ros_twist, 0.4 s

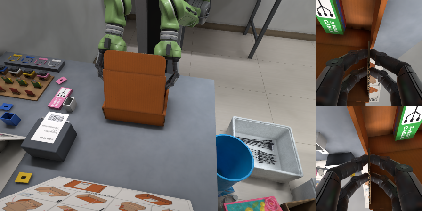R 513 -95 148, 65 -4 -76, 10 99 4, 0, tips 19 -6 146, 18 7 146, -18 7 146, -18 -6 145. L 512 106 150, 65 4 -76, -10 99 -3, 0, tips 18 5 147, 18 -7 146, -18 -7 146, -18 6 146. Base. Camera 982 140 634, -61 -7 -79, -15 99 3

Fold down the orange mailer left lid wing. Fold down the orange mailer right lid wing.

right_twist: {linear: {x: -0.048, y: -0.003, z: -0.071}, angular: {x: 0.01, y: -0.84, z: 0.00}}
right_gripper: {position: 0.000}
right_thumb: {thumb_x: 0.000, thumb_y: 0.000, thumb_z: 0.000}
right_index: {index_x: 0.000, index_y: 0.000, index_z: 0.000}
right_middle: {middle_x: 0.000, middle_y: 0.000, middle_z: 0.000}
right_ring: {ring_x: 0.000, ring_y: 0.000, ring_z: 0.000}
left_twist: {linear: {x: -0.048, y: 0.003, z: -0.071}, angular: {x: 0.00, y: -0.84, z: 0.01}}
left_gripper: {position: 0.001}
left_thumb: {thumb_x: 0.000, thumb_y: 0.000, thumb_z: 0.000}
left_index: {index_x: 0.000, index_y: 0.000, index_z: 0.000}
left_middle: {middle_x: 0.000, middle_y: 0.000, middle_z: 0.000}
left_ring: {ring_x: 0.000, ring_y: 0.000, ring_z: 0.000}
cmd_vel: {linear: {x: 0.000, y: 0.000}, angular: {z: 0.000}}
